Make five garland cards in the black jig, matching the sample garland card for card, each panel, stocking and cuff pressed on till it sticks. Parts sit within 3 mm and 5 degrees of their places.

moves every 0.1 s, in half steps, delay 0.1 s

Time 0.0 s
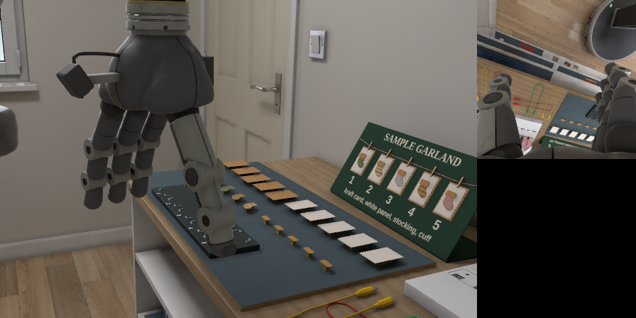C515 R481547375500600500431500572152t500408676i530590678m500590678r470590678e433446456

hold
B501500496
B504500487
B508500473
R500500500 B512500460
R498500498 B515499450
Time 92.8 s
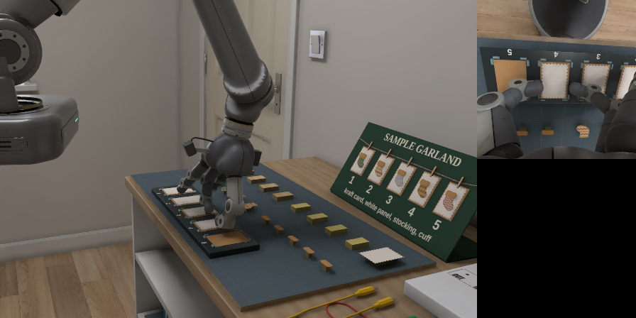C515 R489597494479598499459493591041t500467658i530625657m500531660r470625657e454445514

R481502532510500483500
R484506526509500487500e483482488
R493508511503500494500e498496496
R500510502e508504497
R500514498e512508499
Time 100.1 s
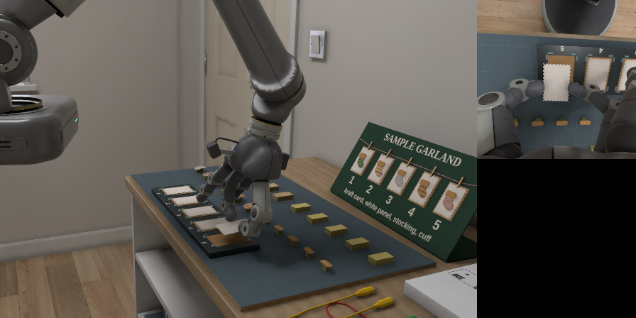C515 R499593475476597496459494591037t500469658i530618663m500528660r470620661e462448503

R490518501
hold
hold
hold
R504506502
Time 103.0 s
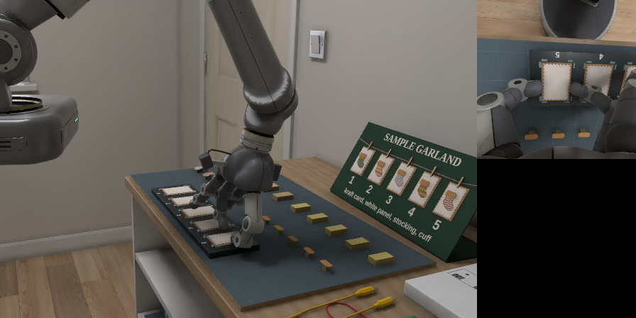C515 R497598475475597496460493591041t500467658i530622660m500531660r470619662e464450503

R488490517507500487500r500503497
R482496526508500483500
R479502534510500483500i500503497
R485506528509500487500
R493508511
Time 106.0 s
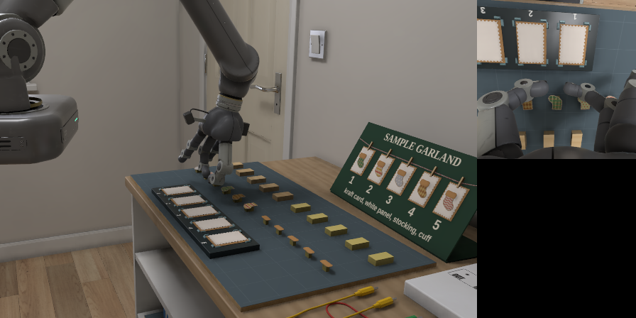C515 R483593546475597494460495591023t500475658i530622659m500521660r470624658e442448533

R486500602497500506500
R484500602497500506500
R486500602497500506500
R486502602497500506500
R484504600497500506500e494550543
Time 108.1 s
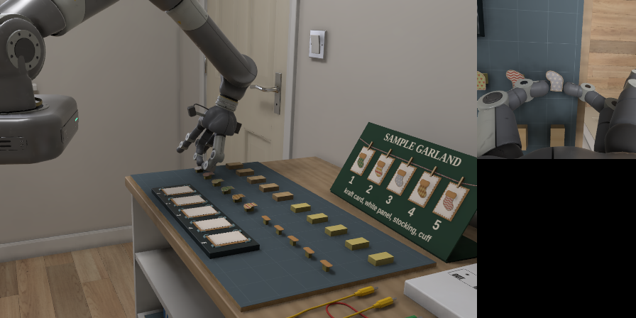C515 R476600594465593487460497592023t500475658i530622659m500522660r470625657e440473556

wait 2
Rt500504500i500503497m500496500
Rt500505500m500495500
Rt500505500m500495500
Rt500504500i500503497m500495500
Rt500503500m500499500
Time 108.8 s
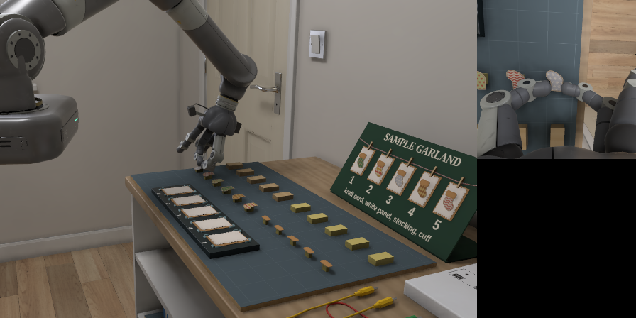C515 R476600594465593487460497592014t500480658i530621660m500517661r470625657e440473556

Rt500499500m500499499
Rt500500499i500502498m500496498r500497503
Ri500499501m500495497r500493506
Rt500502499i500497503m500495498r500493506
Ri500496503r500493506
Ri500496503r500493505
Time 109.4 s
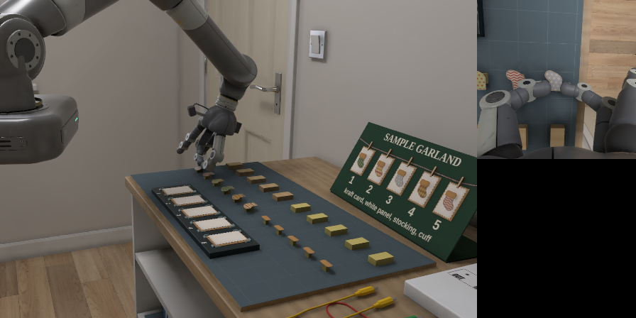C515 R476600594465593487460497592014t500479658i530619662m500516660r470619662e440473556

Ri500497502
Ri500496503r500497502
R500498500i500496503m500497499r500495503
R500486500t500502499
R500472496i500499500
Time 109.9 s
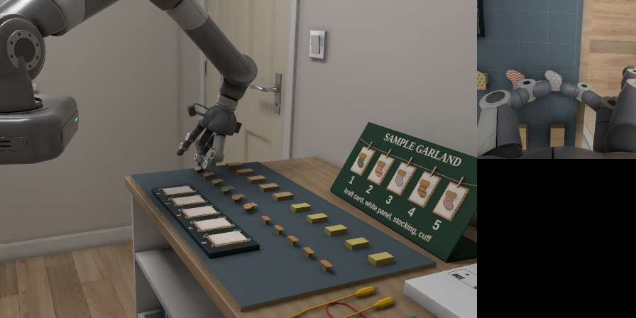C515 R476600594465593487460497592014t500479658i530613667m500516660r470612667e440473556

R500466482i500501499r500499500
R502466460m500498499r500502499
R505478431502498500500i500500499r500503498e497456470
R507492409504498500500i500500499r500503498e501456466
R506498399504498500500i500501499r500502499e506458463
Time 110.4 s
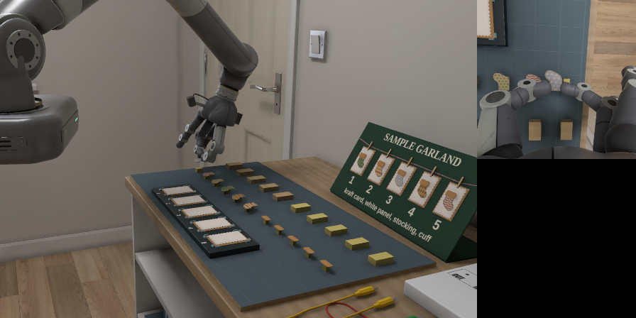C515 R477592583465593489459496591014t500479658i530611667m500516660r470611668e439461549

R506498399r500502499e508460461
R506498399502498500500i500502499r500502499e510466461
R508498399e510468461
R506498399502498498500e512470461
R506500399502498498500e514474460
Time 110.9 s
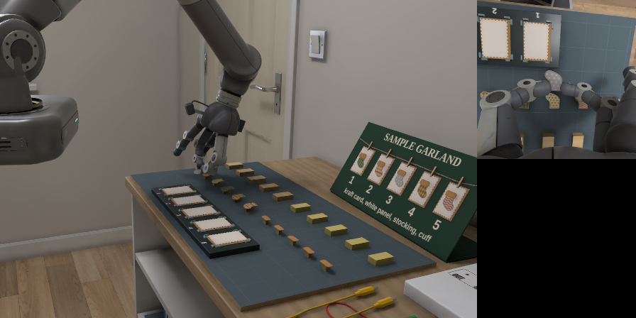C515 R479592554466594491458493591014t500479658i530614666m500516660r470614666e442451537

R506500399502498500500e516478458
R508498399502498500500e516480458
R508498399502498500500e516482458
R506500399502498498500i500501500r500500499e518484458
R507504403e520488460
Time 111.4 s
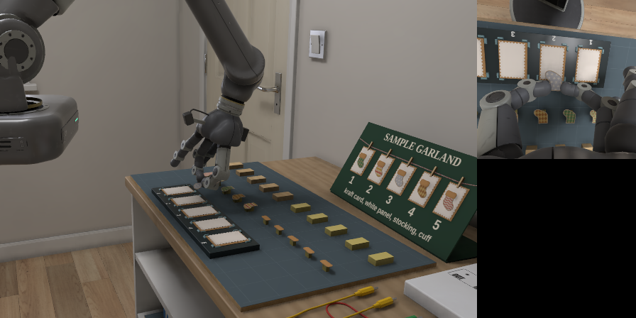C515 R481591529467594494456491590014t500479658i530614665m500516660r470614666e446446527

R506508413502498500500r500501499e523496464
R503518443
R502524476i500501499
R500516496
R500506500
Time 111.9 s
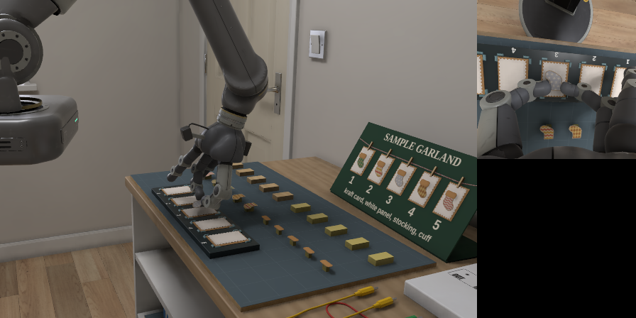C515 R482596510467594495455490589014t500479658i530615665m500516660r470615665e452447520

Ri500499500
hold
hold
R498504502
R498510502500502500500
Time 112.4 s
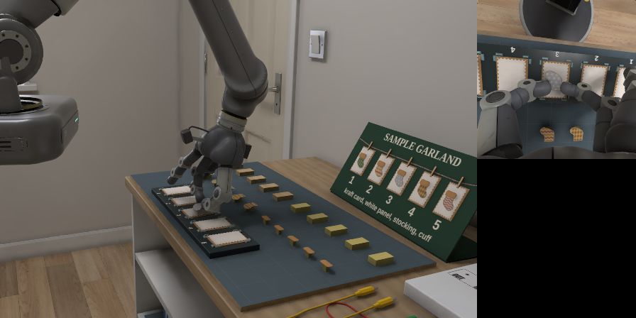C515 R482596510468595495455490589014t500479658i530614665m500516660r470615665e453447520

R500510500
R500508500
R500504500
hold
hold
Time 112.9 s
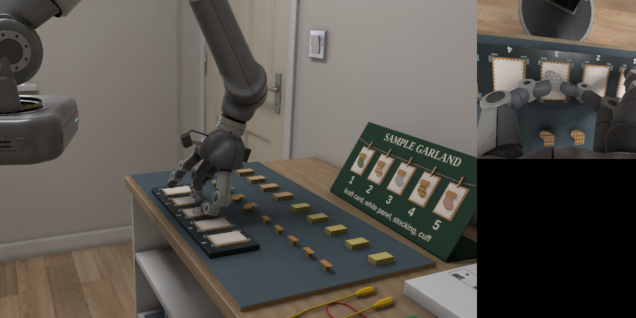C515 R482598510468594495456490589014t500479658i530614665m500516660r470615665e454448520

Rt500501499m500499500
hold
Rt500499500m500501500
Rt500497500m500502499
Rm500503499
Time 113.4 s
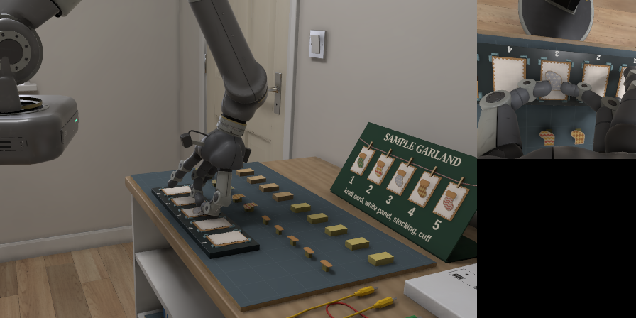C515 R482598510468594495456490589015t500479658i530614665m500517660r470615665e454448520

Rt500499500i500504497m500503500r500504497
Ri500507495r500507495
hold
Ri500505496r500504496
Ri500504497r500503498
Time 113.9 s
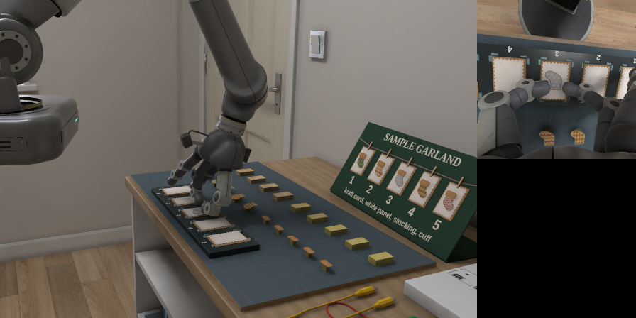C515 R482598510468594495456490589019t500478658i530621660m500520660r470621660e454448520

Ri500503497r500503497
Ri500502498
hold
R500498500r500501499
R500494500i500503497
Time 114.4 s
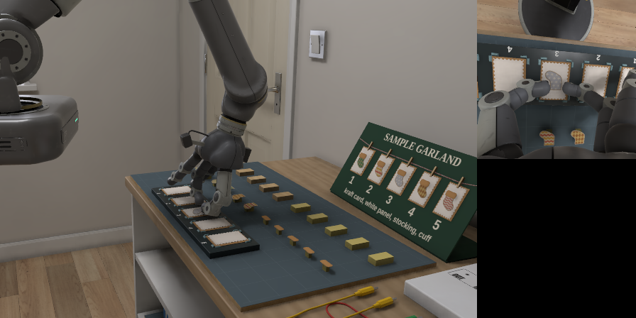C515 R482598510468594495456490589019t500478658i530620661m500520660r470624657e454448520

R498490500502500498500i500503497
R492490505505500487500i500503497
R487492511510500477500i500503497
R481496514511500473500i500503497
R481502514510500475500i500503497
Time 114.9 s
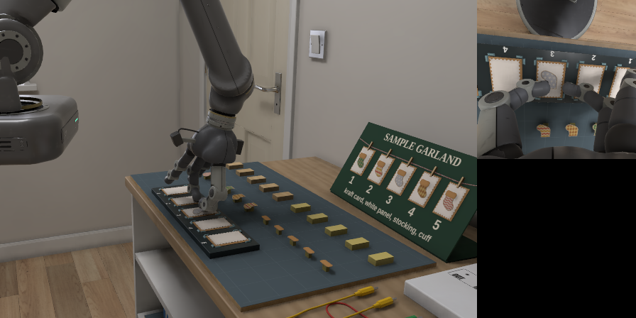C515 R480596513482598501455491589019t500478658i530617664m500520660r470624657e447441516

R489508507507500485500
R496512502i500505496
R502514500
R502514500
Ri500505496
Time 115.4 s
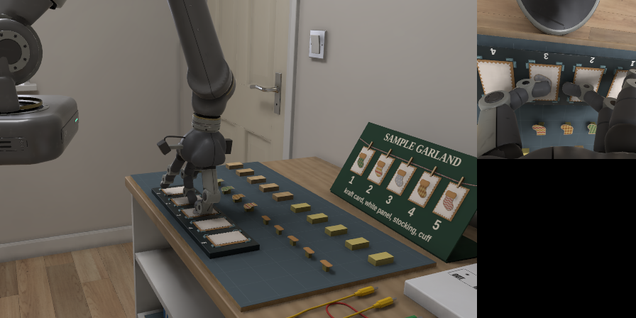C515 R479599514488599503454491589018t500479657i530619662m500520660r470625657e447439513

R498506502t500499502i500505496
hold
Rt500498503
Ri500502498
Rt500498504
hold
Rt500497504
Rt500497504
hold
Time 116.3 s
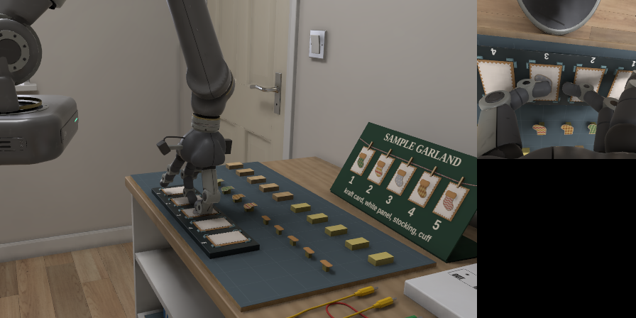C515 R479599514489599503454492589018t500479657i530623659m500520660r470625657e447440513

hold
R498494502t500494504m500502500e492496503
R499478506e480488506
R501472530498498504500e474490521
R506472562495498507500t500500498
R508484588493500509500t500502497
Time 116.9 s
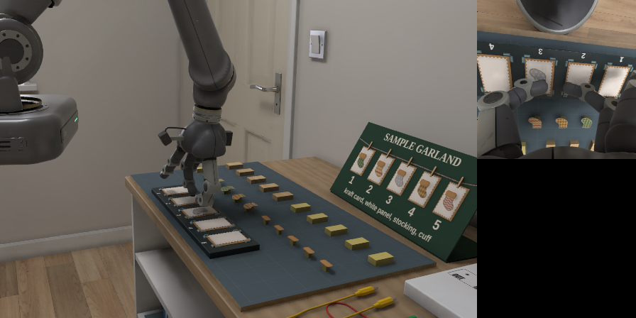C515 R479594518487599502454492588024t500474661i530623659m500521660r470625657e443438516

R508496600491500511500
R508500604491498511500
R508500606493498511500e494540565
R508502604493498511500e496546563
R508502604491498511500e501548556
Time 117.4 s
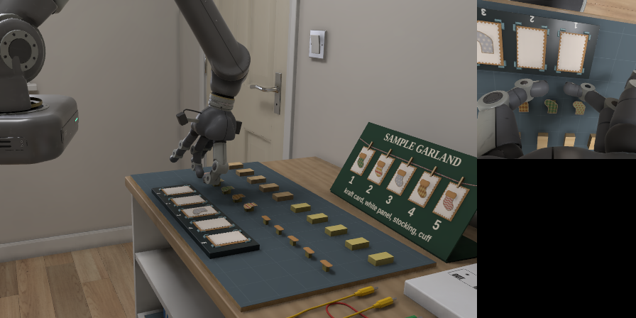C515 R481592546477597494454494588023t500475658i530623659m500522660r470625657e439445532

R508500604491498511500e505552552
R508502604493498511500e509556547
R508506600495498511500e512560545
R506510588495500509500
R505520556497500506500
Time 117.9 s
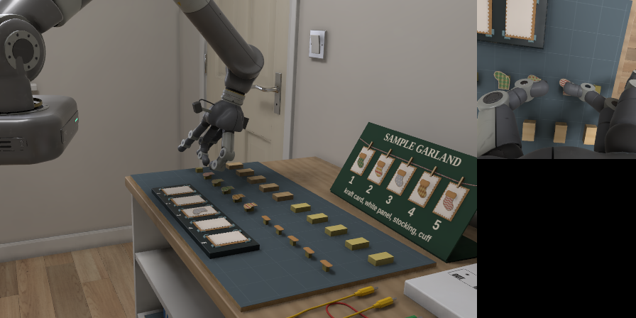C515 R483593575468593486452497588023t500475658i530623659m500522660r470625657e441461547

R502528524
R501518506
hold
R500500498
hold
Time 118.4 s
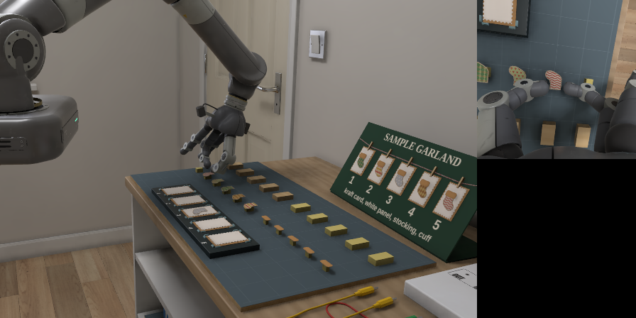C515 R483597580466593484452497588023t500475658i530623659m500522660r470625657e443469551

hold
hold
R500504500
R502510500
R502512498
R500508498
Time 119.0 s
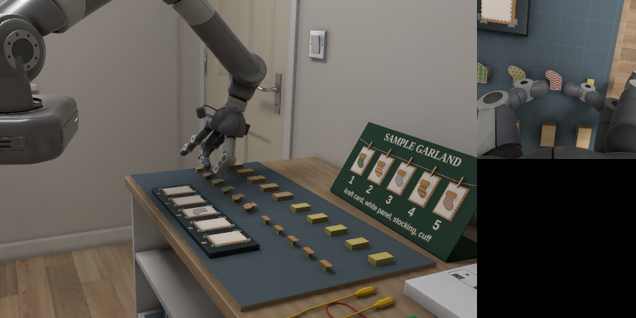C515 R483598580466593485452497588023t500475658i530623659m500522660r470625657e443469551

hold
R500500500
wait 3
Rt500505500i500502498m500495500
hold
Rm500495500
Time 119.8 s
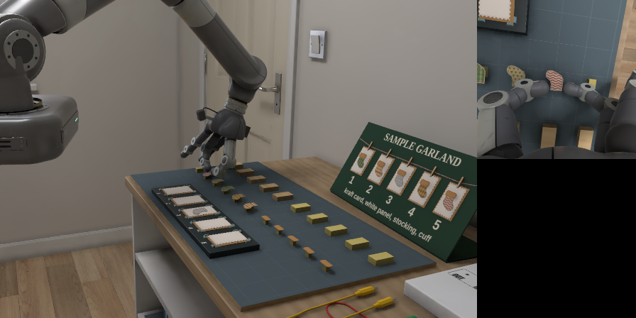C515 R483600580466593485452497588021t500476658i530623659m500521660r470625657e444470552

Rt500504500m500495500
Rt500503500m500499500
Rt500499500m500499499
Rt500500498i500501499m500496497r500498502
Rt500501498i500498502m500495497r500494505
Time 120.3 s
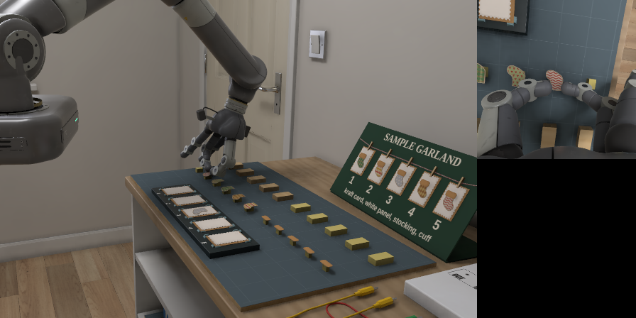C515 R483600580466593485452497588014t500480658i530622660m500517660r470624657e444470552

Ri500495504m500495498r500493506
Ri500495504r500492506
Ri500496503r500492506
Ri500499501r500492506
Rr500493505
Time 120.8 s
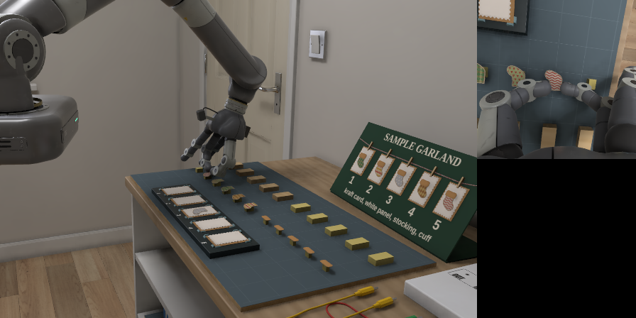C515 R483600580466593485452497588013t500479658i530613667m500516660r470613666e444470552

R500492500t500502499m500496499r500493504
R500476500m500497499r500497502
R501466486i500502499
R504464461i500502498r500503499
R510474435r500503498e497464474
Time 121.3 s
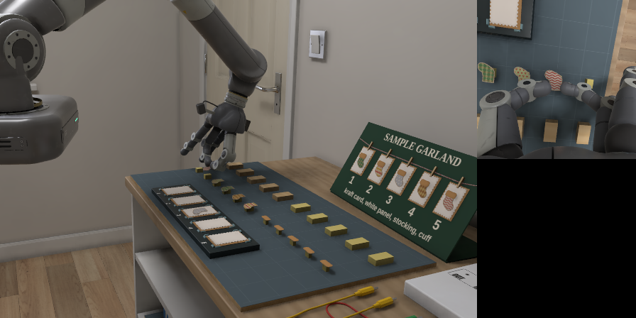C515 R483593576466593485452497588013t500479658i530615665m500516661r470609669e443464548

R513488408502502500500i500500499r500503498e503462468
R512496396i500498501r500502498e512464461
R514498390502502500500r500502498e516468458
R516500392t500501500r500502499e516472458
R514500392502500500500e518476456
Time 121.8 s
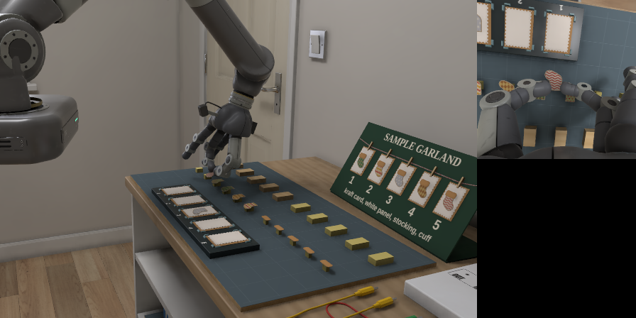C515 R487592551466593488454495588013t500479658i530614665m500516661r470612667e445456540

R514498392502500500500e518478456
R514498392502502498500e520480456
R516498392502502498500t500502499i500501500m500498499r500501499e522482456
R514500392502502500500e524488456
R514500394e526492453
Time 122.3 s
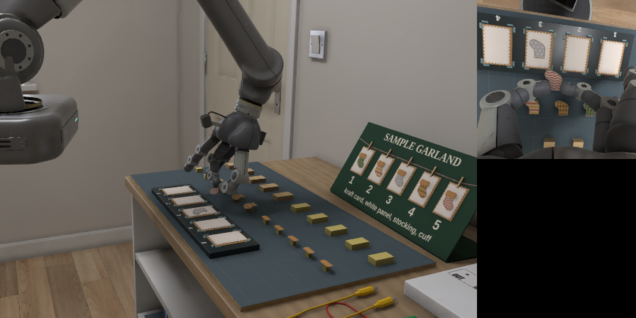C515 R491591521467594491454493589013t500479658i530615665m500516660r470614666e451450527

R516498392502500500500i500500499e524492454
R516498392i500502499e524494454
R514500392502502498500i500501499e525498451
R514500394502502498500i500499500e525500451
R514502396e527504451
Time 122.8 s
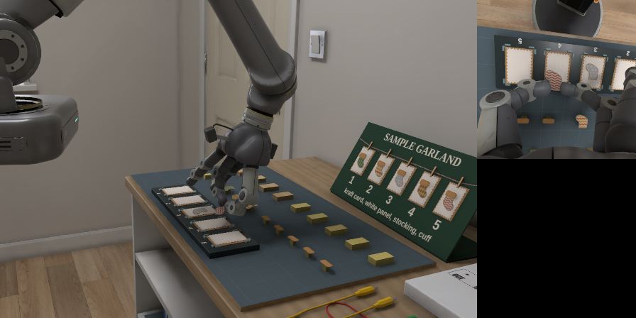C515 R496591488468594494455491589013t500479658i530615665m500516660r470615665e460448510

R510512419502500500500e526512461
R506526457e524518480
R503524486
R500510498
R498502500
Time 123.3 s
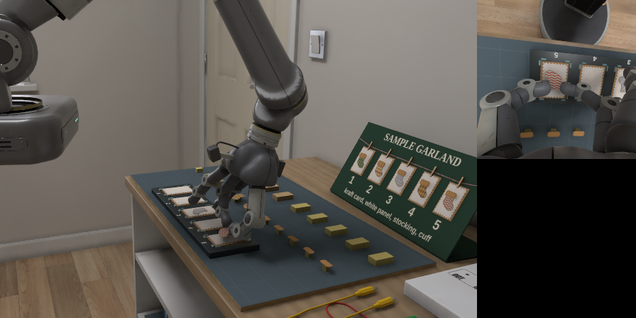C515 R497596476468594495455490589013t500479658i530613665m500516660r470615665e465452504

hold
hold
R502502502
R504504504
R502506502
R500508500
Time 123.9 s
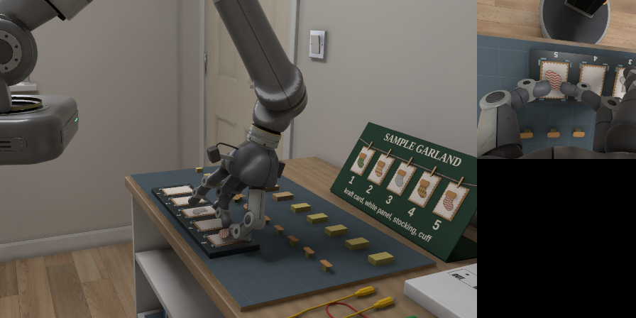C515 R498596476468595495455490589013t500479658i530613665m500516660r470615665e465452505

R500508500
R500506500
hold
hold
R500500500
